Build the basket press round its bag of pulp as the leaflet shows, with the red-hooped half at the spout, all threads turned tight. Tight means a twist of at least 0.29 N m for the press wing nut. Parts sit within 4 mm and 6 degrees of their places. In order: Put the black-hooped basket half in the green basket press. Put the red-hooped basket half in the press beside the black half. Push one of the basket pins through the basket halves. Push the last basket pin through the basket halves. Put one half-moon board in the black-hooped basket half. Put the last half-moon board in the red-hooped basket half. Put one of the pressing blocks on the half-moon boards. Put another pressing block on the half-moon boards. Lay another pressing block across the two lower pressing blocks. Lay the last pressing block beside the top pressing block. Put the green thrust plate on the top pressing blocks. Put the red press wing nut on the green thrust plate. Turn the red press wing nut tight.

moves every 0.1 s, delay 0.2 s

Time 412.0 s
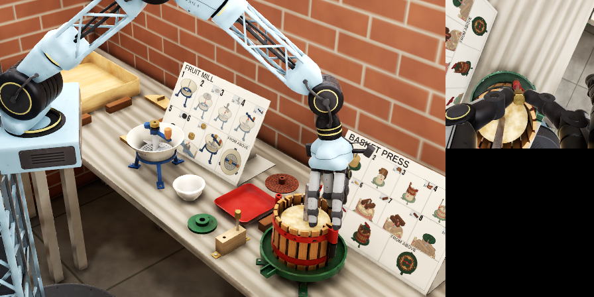C532 R572735565519597484452495413011t500480675i530600674m500515677r470597676e465602597

R499510500
R500508500
R500508501
R500510501
R500513501
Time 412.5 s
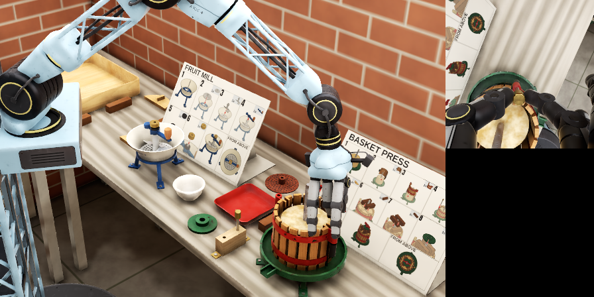C532 R571741565519597484451495413011t500480675i530600674m500515677r470597676e468605597

R499517500
R500519500
R500519500e506510495
R500517500e505509495
R499510500e503505497
